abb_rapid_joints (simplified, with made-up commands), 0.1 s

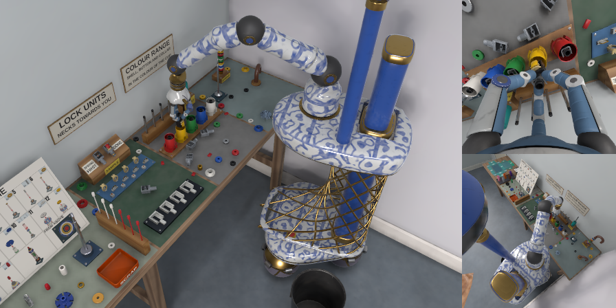R joints -29 51 -19 82 21 48 -21, 595 161 139, 4 3 -100, 92 39 5, 12, tips 0 -14 145, 11 7 145, -13 6 145. Torso joints 586. Base. Camera -87 1408 1376, 24 -65 -72, -94 -34 0
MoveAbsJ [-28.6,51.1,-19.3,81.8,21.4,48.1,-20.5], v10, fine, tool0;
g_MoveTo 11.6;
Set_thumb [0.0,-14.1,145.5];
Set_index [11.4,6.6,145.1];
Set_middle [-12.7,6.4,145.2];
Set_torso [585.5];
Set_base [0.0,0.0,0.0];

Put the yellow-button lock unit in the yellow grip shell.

MoveAbsJ [-29.3,50.8,-20.1,83.6,23.2,45.7,-16.4], v80, fine, tool0;
g_MoveTo 0.3;
Set_thumb [0.0,-8.3,142.7];
Set_index [7.5,4.5,143.1];
Set_middle [-6.7,0.4,141.2];
